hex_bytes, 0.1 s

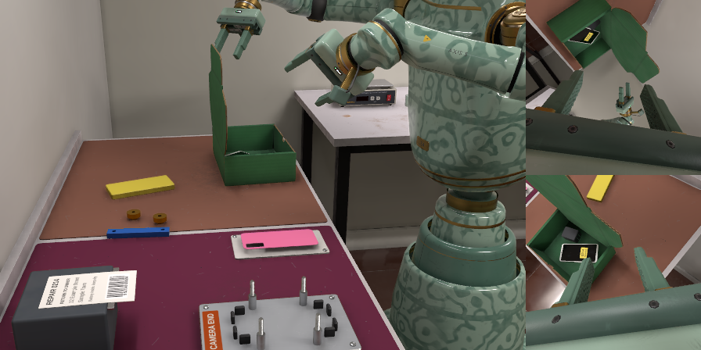R -90 252 1519, -36 72 -59, -85 1 52, 54. L 81 239 1102, -54 48 69, -67 -75 0, 76. Base. Camera 487, 0 36 93, 100 0 0

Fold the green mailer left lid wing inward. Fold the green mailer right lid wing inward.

80080080080080080083380581E8378578209AE591800800800
